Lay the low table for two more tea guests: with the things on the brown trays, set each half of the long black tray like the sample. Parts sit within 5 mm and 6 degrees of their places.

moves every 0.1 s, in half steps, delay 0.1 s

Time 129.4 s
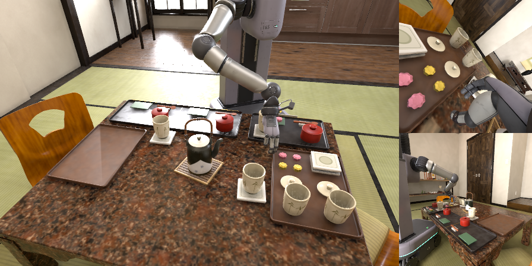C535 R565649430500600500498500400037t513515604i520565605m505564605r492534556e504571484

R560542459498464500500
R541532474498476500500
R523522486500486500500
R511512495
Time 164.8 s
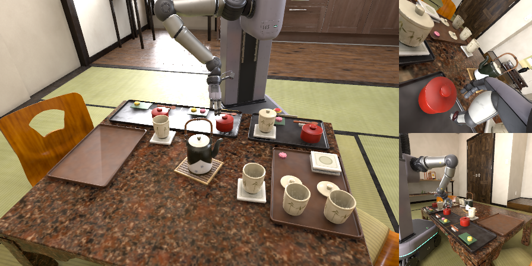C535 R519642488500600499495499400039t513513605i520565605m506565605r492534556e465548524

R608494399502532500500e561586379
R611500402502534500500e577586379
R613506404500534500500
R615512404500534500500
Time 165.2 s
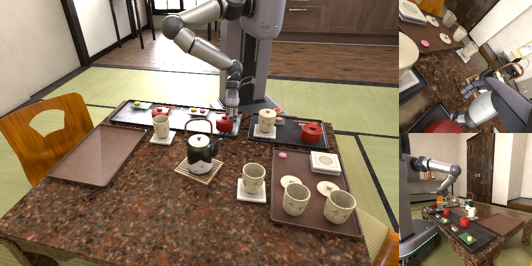C535 R536642472500600500477500403039t513513605i520565605m506565605r492534556e475561505

R617516406500532500500
R617520406500532500500
R617526408500532500500e631558426
R615532410498532500500e636556440
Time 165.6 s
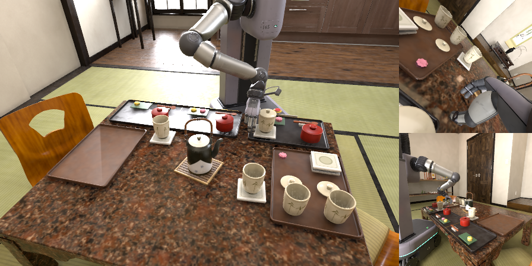C535 R554646457500600500460500408039t513513605i520565605m506565605r492534556e495571489

R615538412500532500500e641554455
R608540418498530500500
R593538430498526500500
R571536448498520500500
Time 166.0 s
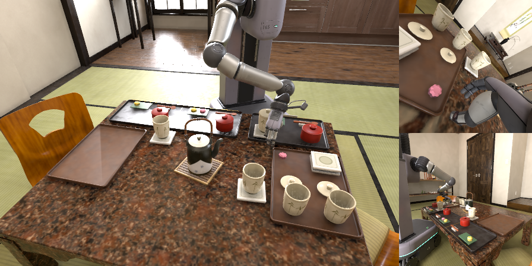C535 R573653443500600500444500417039t513513605i520565605m506565605r492534556e517579483

R545528468
R524520482500506500500
hold
hold
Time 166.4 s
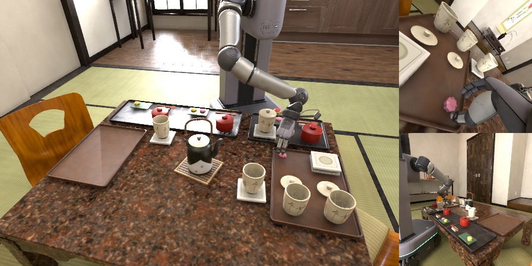C535 R577656440500600500440500420039t513513605i520565605m506565605r492534556e526581483

hold
hold
R502512500t500499500i500502500m500502500
R502524500
R502534500500502500500
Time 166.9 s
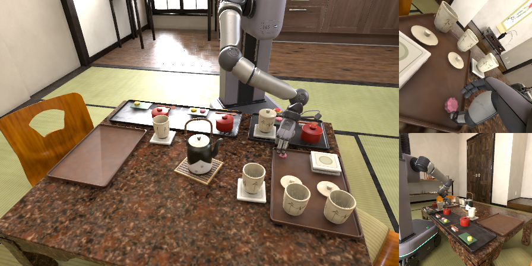C535 R577657439500600500440500420040t513513605i520566605m506566605r492534556e527582483

R502534500t500499500
R500526500
R502518500
hold
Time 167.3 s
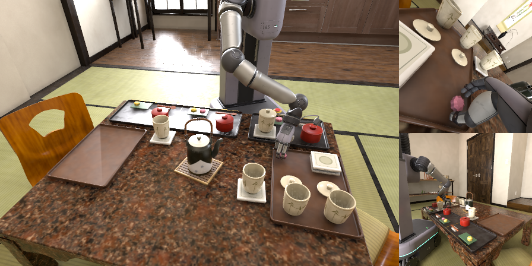C535 R577662439500600501440500420042t513512605i520567605m506567605r492534556e529584484

hold
hold
hold
Rt500505500i500496500m500496500
Rt500508500i500491500m500491500
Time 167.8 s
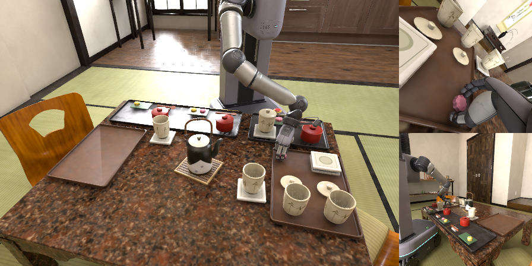C535 R578663439500600500440500420042t512512605i520566605m506567605r492534556e530584484

Rt500505499i499497499m500497499r500500499
Rt500503500i500497500m500497500r499500500
Rt500504500i500496500m500495500
Ri500496500m500496500
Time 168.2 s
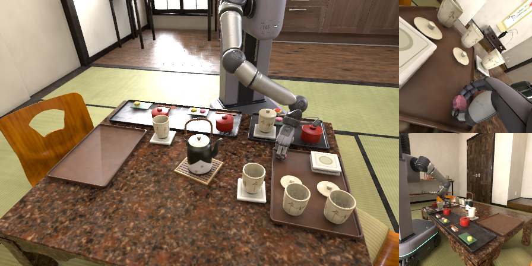C535 R578663439500600500440500420030t513519604i520561605m506561605r491534555e530584484

Rt500501500i499500500m499500500
Rt500505499i499500500m500499499r501500499
R498496500i500499500m500498499r501500497
R496478502t500506498i500497499m500496499
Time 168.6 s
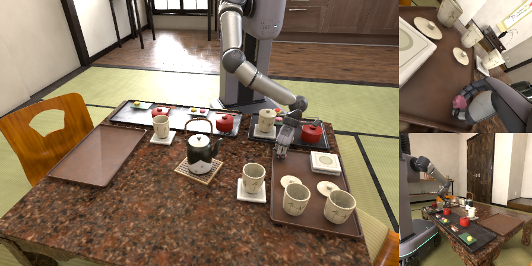C535 R578663439500600500440500420026t513520605i519559605m505559605r491534555e530584484

R489458507t500505499i500496499
R466440523r500500498e436480496
R438434540i500498500r500500498
R410438558
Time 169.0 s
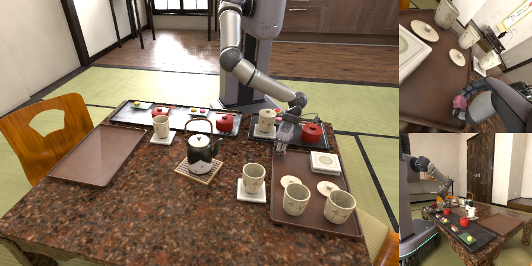C535 R575657441500600500440500420025t513520604i520558605m505558605r492534552e521581483

R395444569
R387452576500500500500r500501499
R384460580
R382468582e380460555
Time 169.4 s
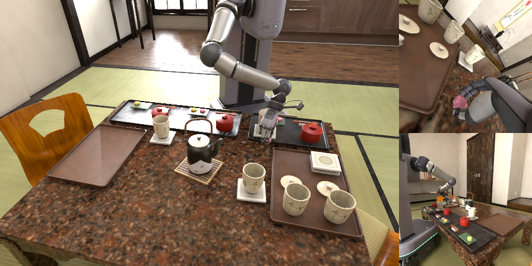C535 R556648453500600500440500420025t513520604i520558605m505558605r492535550e501575487

R382474582e388460564
R382480584
R382484584
R382488584
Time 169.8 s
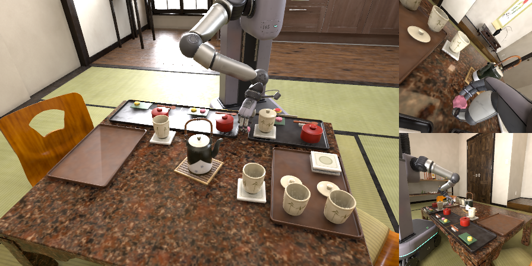C535 R539644464500600500440500420025t513520604i520558605m505558605r492535550e483568498

R382492584
R382494586
R382496586500502500500
R383496588
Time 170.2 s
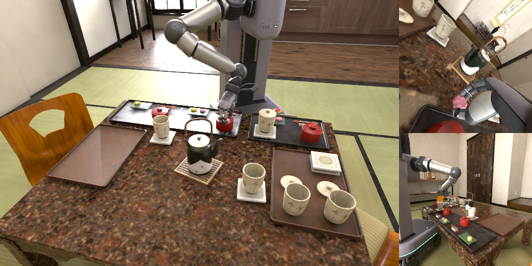C535 R519643477500600500440500420025t513520604i520558605m505558605r492535550e470557512

R383496588
R385494590
R385494590e480412583
R385494590e489412575
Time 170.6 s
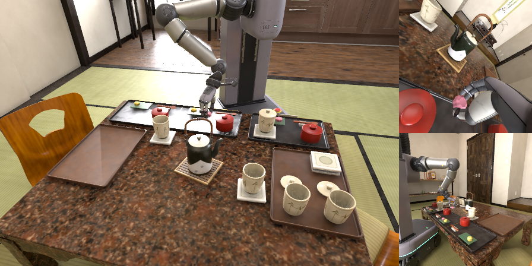C535 R501643491501600500439500421025t513520604i520558605m505558605r492535550e464544527

R385494590502500502500
R385494590
R385496590
R385498590
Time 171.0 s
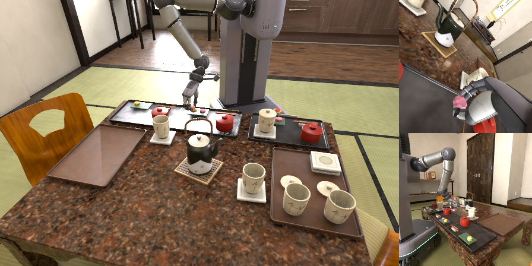C535 R482642505500600500439500421025t513520604i520558605m505558605r492535550e464531537

R385502590
R383506590e505476529
R383510588e502490520
R382514584
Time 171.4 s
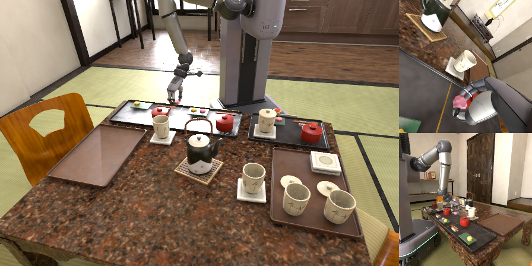C535 R461643520500600500439500421025t513520604i520558605m505558605r492535550e464526543

R382518582
R380524577
R381528575500502500500
R385532572
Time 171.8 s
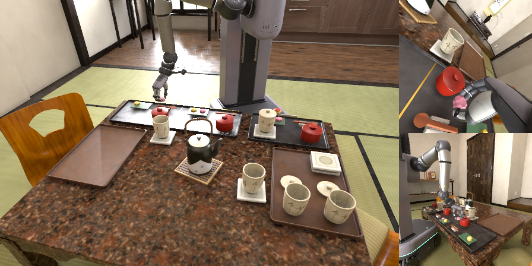C535 R444646532500600500439500421025t513520604i520558605m505558605r492535550e463531543

R393534569502502500500
R409528554e509632380
R427520531
R450518518500498502500
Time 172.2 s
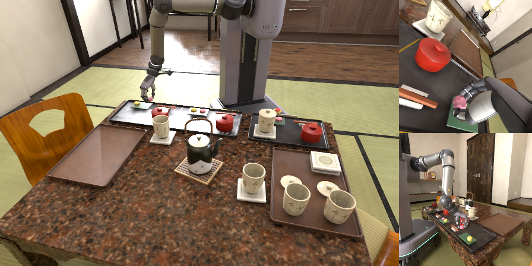C535 R427652543500600501438501421025t513520604i520558605m505558605r492535550e464548529

R473518510
R489516509
hold
hold
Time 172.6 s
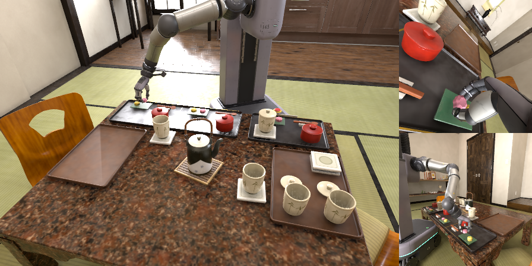C535 R422655544500600500439500421025t513520604i520558605m505558605r492535550e467561522

hold
hold
R504514498500498500500
R506528499
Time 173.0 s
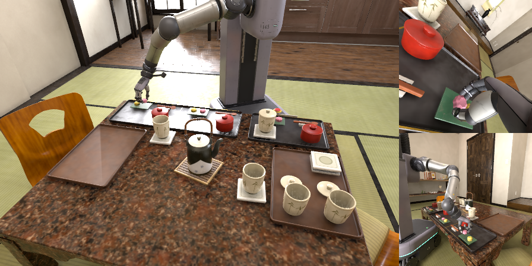C535 R422655544500600500439500421025t513520604i520558605m505558605r492535550e467562522

R506532499
R506526501500498500500
R504516500
R502508500
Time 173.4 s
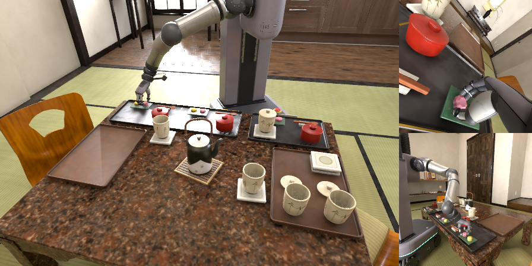C535 R423660544500600500440500420025t513520604i520558605m505558605r492535550e470568522

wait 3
Rt501504499m500498499
Rt500501500i500499500m500499500
Rt500499500i500501500m500501500
Rt500498500i500502500m500502500
Rt500497500i500504500m500504500
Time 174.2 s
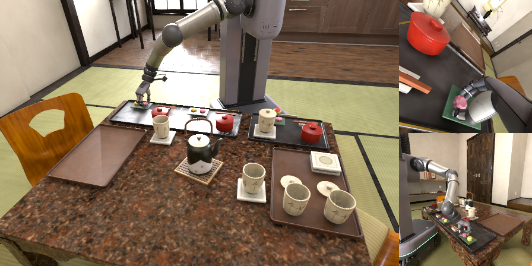C535 R423660544500600500440500420028t513519604i520559605m505560605r492535550e470568522

Rt500495500i500505500m500505500
Rt500494500i500505500r500499502
Rt500494500i500504500r500499504
Ri500503500m500501500r500499504
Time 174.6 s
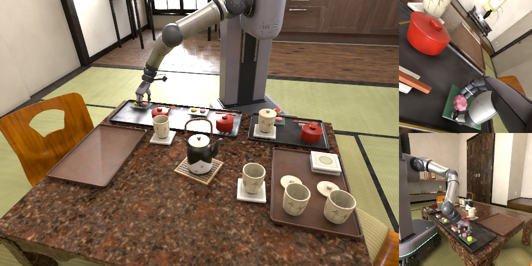C535 R423661544500600500440500420038t513514604i520564605m505564605r492534552e470568522

Rt500499500r500500503
R500494500t500501500i500502500
R500474498
R500452498i500499500r500500501
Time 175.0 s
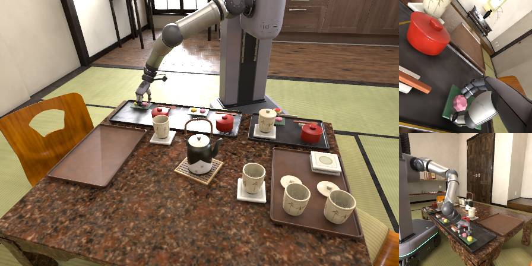C535 R423659544500600500440500420040t513513604i520567605m505565605r492534555e469567522

R510440499e468400517
R524440502e460360563
R540444504500502498500e462346605
R552448499e480356607
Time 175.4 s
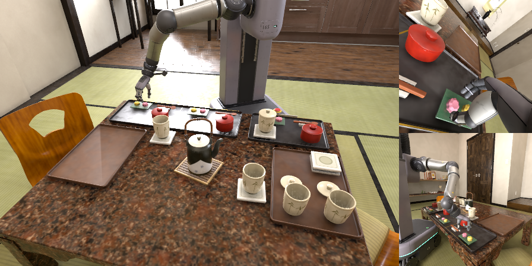C535 R425651545499600501439500421039t513513604i520565605m505565605r492534556e464548529

R559452493e496386590
R547464492e503428555
hold
R511490495500498500500
